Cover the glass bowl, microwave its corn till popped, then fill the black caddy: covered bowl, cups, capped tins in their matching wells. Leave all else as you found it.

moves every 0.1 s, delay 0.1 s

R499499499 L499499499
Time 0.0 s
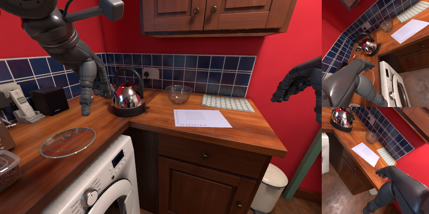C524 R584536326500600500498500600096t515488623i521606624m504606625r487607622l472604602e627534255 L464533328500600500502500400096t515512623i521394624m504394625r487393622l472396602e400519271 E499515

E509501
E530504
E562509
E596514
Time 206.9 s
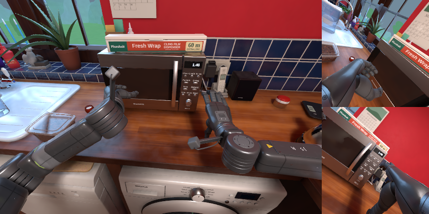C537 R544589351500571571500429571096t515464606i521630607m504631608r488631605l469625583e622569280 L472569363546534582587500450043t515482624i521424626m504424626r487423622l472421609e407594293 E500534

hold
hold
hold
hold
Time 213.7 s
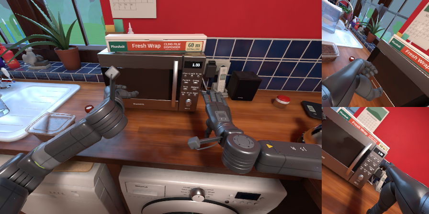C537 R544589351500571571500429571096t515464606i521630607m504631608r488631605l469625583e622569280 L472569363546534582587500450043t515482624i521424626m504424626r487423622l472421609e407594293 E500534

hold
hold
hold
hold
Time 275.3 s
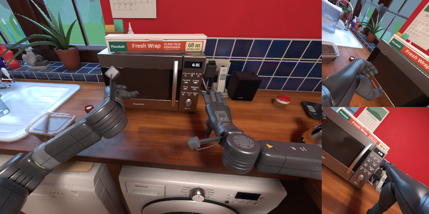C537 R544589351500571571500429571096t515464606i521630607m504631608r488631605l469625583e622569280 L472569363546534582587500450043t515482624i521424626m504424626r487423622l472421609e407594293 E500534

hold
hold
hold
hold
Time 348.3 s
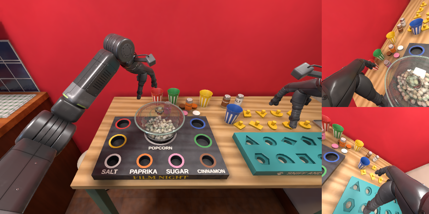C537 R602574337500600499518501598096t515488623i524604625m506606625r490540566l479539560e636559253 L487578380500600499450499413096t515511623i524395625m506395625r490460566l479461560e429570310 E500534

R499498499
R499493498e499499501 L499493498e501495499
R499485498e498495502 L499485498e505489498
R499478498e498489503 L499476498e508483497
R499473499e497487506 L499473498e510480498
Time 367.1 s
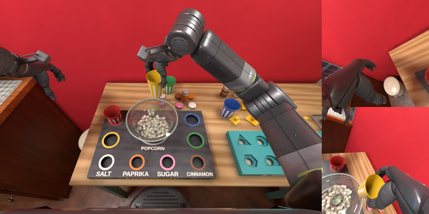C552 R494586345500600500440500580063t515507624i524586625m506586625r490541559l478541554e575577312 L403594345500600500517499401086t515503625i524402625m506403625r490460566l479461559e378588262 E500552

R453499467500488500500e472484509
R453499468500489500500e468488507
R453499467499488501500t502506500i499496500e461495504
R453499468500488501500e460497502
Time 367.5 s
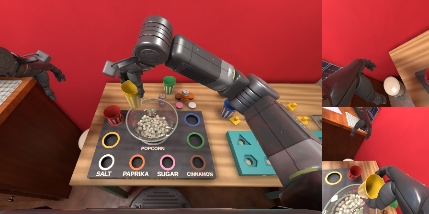C552 R473586332500600500427500569063t515507624i524586625m506586625r490541559l478541554e562573315 L403594345500600500517500401086t515503624i524402625m506403625r490460566l479461559e378588263 E500552

R452499467500488501500e462488502
R454504468500489501500e470477503
R458514469500490500500e474473502
R466528475500491500500t499506500e482478501
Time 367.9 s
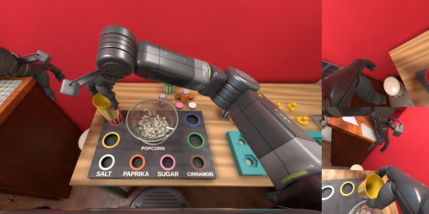C552 R454589319501600500417501556063t516507624i523586625m506585625r490541559l478541554e549565316 L403594345500600500517499401086t515503625i524402625m506403625r490460566l479461559e378588263 E500552

R477541483500494501500e489486500
R489550491500497501500e498498500
R497553497e499515498
R501546499e502526497
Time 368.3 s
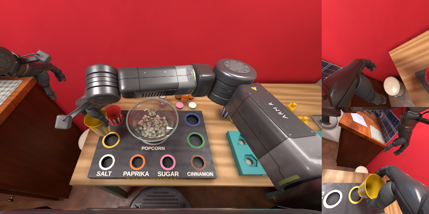C552 R447608315501600500414500551063t515507624i523586625m506585625r490541559l478541554e547564316 L403594345500600500517500401086t515503625i524402625m506403625r490460566l479461559e378588263 E500552

R502534499e501526496
R502519499e501517497
R501507499
hold
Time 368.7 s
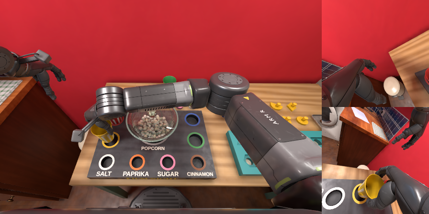C552 R447618314500600500414500551063t515507624i523586625m506585625r490541559l478541554e547571315 L403594345500600500517500401086t515503625i524402625m506403625r490460566l479461559e378588263 E500552

hold
hold
R505506498
R507513497
R506517497
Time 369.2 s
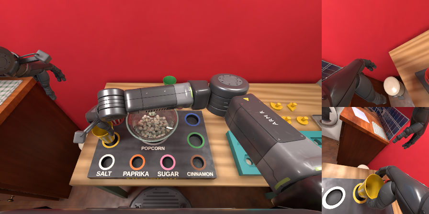C552 R448621314500600500414500551063t515507624i523586625m506585625r490541559l478541554e548573314 L403594345500600500517499401086t515503625i524402625m506403625r490460566l479461559e378588263 E500552

R503516498
R502516499
R501514499e499516495
R501507499
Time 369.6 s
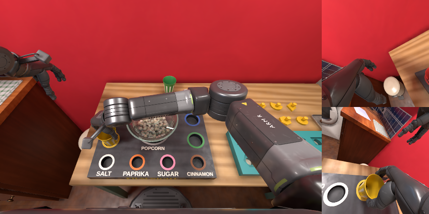C552 R449628314500600500414500551063t515507624i523586625m506585625r490541559l478541554e549578313 L403594345500600500517500401086t515503625i524402625m506403625r490460566l479461559e378588263 E500552

R501502498
hold
hold
Rt500505500i500497500
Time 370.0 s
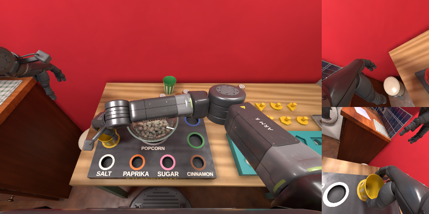C552 R449629314500600500414500551063t515507624i523586625m506585625r490541559l478541554e549580313 L403594345500600500517500401086t515503625i524402625m506403625r490460566l479461559e378588263 E500552

Rt500502500i500499500m500499500
Rt500499500i500501500m500501500
Rt500498500i500501500m500502500
Rt500498500i500502500m500502500
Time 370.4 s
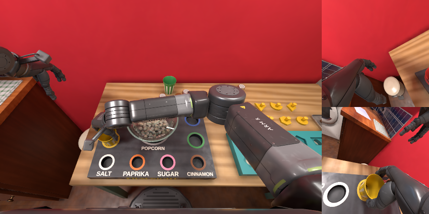C552 R449629314500600500414500551066t515506624i524587625m506587625r490541559l478541554e549580313 L403594345500600500517499401086t515503625i524402625m506403625r490460566l479461559e378588263 E500552

Rt500497500i500503500m500503500
Rt500494500i500505500m500506500r500500501l500500501
Rt500490500i500510500m500510500r500500502l500498503
Rt500489500i500509501m500512500
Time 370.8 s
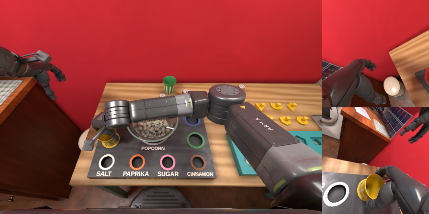C552 R449629314500600500414500551078t515500624i524593625m506593626r490541560l478541555e549580313 L403594345500600500517500401086t515503625i524402625m506403625r490460566l479461559e378588263 E500552

Ri500508500r500500502l501499503
Rr500500502l501499502
Rl500500502
Rr500500502l500500502
Rr500500502
R501497499
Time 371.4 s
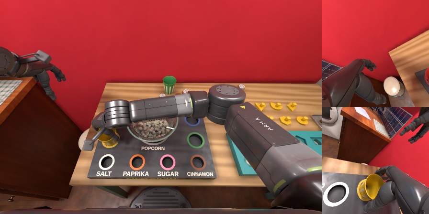C552 R449629314500600500414500551094t515492624i524601625m506601626r490541564l478539559e549580313 L403594345500600500517500401086t515503624i524402625m506403625r490460566l479461559e378588263 E500552

R501486499r500499501
R501473500r500499501
R503458500
R508450501500501500500e503469508
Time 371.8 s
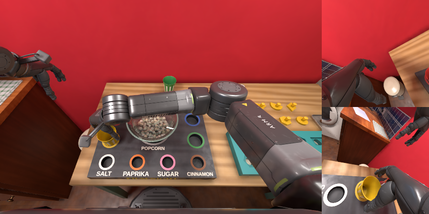C552 R449619314500600500414500551094t515492624i524601625m506601626r490540565l479539559e549575314 L403594345500600500517499401086t515503625i524402625m506403625r490460566l479461559e378588263 E500552

R520451504500503500500e514463509
R533457509500505500500e527469507
R546472512500506500500e539484503
R553486514500507500500e546495499
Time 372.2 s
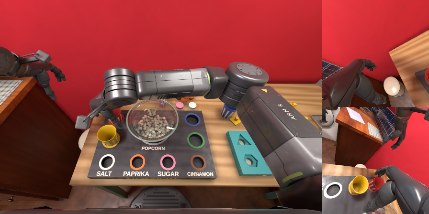C552 R461602318500600501417500556094t515492624i524601625m506602626r490540566l479539559e560563317 L403594345501600500517500401086t515503625i524402625m506403625r490460566l479461559e378588263 E500552

R556496515499507500500e551499496 Le501503500
R557499516499508500500e552499492
R557499515500508500500
R556498515500508499500
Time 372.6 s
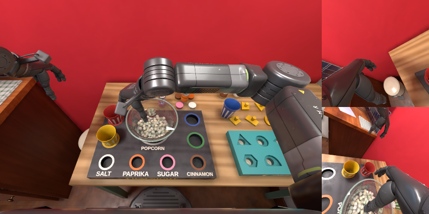C552 R484601324499600500424499565094t515492624i524601625m506602626r490540566l479539559e582563313 L403594345501600500517500401086t515503625i524402625m506403625r490460566l479461559e378589263 E500552

R556499515500507499500
R556500515500507499500
R556499515500508500500
R556499515500508500500e545497471
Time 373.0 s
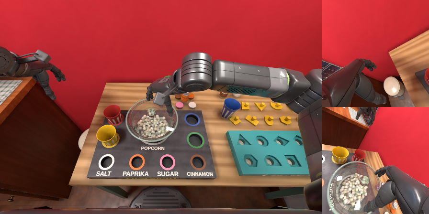C552 R507601331500600500432500573094t515492624i524601625m506602626r490540566l479539559e602563304 L402594345501600500517500401086t515503625i524402625m506403625r490460566l479461559e378589263 E500552

R556500515500508500500e542494469
R556499515500508500500
R556499515500508500500
R557499516500507500500
